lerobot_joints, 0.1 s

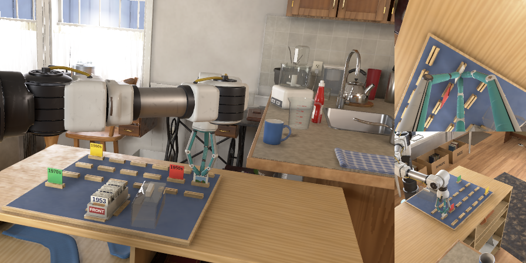R joints 92 101 -94 66 -89 87 11, 298 -766 64, 0 0 -100, -70 71 0, 5, tips 0 -8 200, 7 5 200, -8 5 200. Torso joints 374. Base. Camera -772 -22 561, 80 -54 -27, -54 -84 8
{"j1.pos": 92.4, "j2.pos": 101.1, "j3.pos": -94.3, "j4.pos": 66.4, "j5.pos": -88.9, "j6.pos": 86.6, "j7.pos": 10.8, "grip.pos": 3, "thumb_x.pos": 0.0, "thumb_y.pos": -8.4, "thumb_z.pos": 199.9, "index_x.pos": 7.4, "index_y.pos": 4.8, "index_z.pos": 200.0, "middle_x.pos": -7.7, "middle_y.pos": 5.2, "middle_z.pos": 200.0, "t1.pos": 374.4, "forward.pos": 0.0, "left.pos": 0.0, "turn_left.pos": 0.0}

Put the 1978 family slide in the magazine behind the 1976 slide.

{"j1.pos": 92.4, "j2.pos": 101.1, "j3.pos": -94.4, "j4.pos": 66.4, "j5.pos": -88.9, "j6.pos": 86.6, "j7.pos": 10.8, "grip.pos": 0, "thumb_x.pos": 0.0, "thumb_y.pos": -8.9, "thumb_z.pos": 199.7, "index_x.pos": 6.3, "index_y.pos": 3.6, "index_z.pos": 199.2, "middle_x.pos": -4.0, "middle_y.pos": 2.2, "middle_z.pos": 199.9, "t1.pos": 374.3, "forward.pos": 0.0, "left.pos": 0.0, "turn_left.pos": 0.0}
